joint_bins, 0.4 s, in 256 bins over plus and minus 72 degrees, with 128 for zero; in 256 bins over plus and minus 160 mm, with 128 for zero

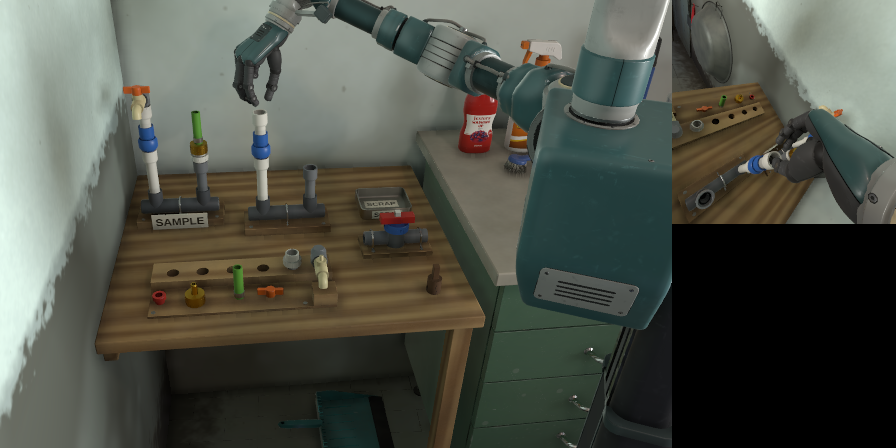R joints 82 52 -58 53 100 -86 -56, 642 -367 312, 1 -1 -100, 55 84 0, 20, tips 15 30 124, 24 64 125, 6 65 126, -10 40 66, -21 39 60. Torso joints 743. Base. Camera 131 734 793, 25 -80 -54, -95 -32 3

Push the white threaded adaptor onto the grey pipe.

107 142 129 166 133 147 128 85 128 124 128 128 132 128 128 132 128 128 128 128 128 128 128 127 128 128 128
